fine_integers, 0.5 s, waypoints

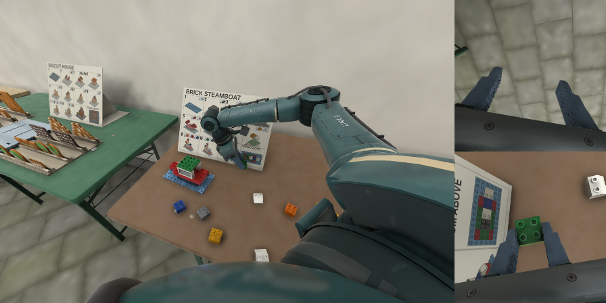R 424 -336 838, -34 -38 -86, -80 60 5, 31. L 344 318 895, 0 -1 -100, -89 45 -1, 72. Base. Head -34 40. Camera 100 -48 1258, 63 -43 -64, -56 -83 0
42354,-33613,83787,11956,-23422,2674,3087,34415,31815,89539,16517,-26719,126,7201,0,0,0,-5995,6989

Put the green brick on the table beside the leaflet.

42642,-33343,84054,20255,-17575,5775,2285,34412,31821,89521,16518,-26716,127,7201,-1,1,0,-5985,6989
